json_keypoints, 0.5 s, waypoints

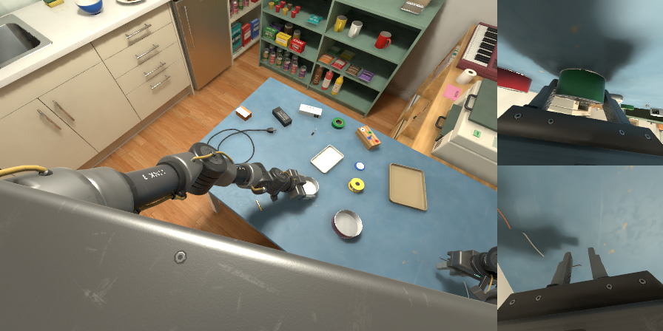R 315 -612 54, 0 1 -100, 23 97 1, 30. L 518 -138 26, 35 -68 -64, 89 45 0, 78. Base. Camera 114 15 843, 48 12 -87, 24 -97 0
{"right": {"points": [314.6, -612.6, 174.2, 308.9, -636.5, 54.1, 320.6, -587.4, 54.4]}, "left": {"points": [476.8, -55.7, 103.4, 561.9, -115.7, 26.3, 474.9, -159.9, 26.4]}, "base": [0.0, 0.0, 0.000]}

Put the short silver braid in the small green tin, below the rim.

{"right": {"points": [268.1, -705.6, 163.0, 268.6, -731.3, 43.1, 267.2, -680.8, 42.9]}, "left": {"points": [476.9, -55.9, 102.3, 559.4, -117.2, 25.2, 477.6, -158.6, 25.2]}}
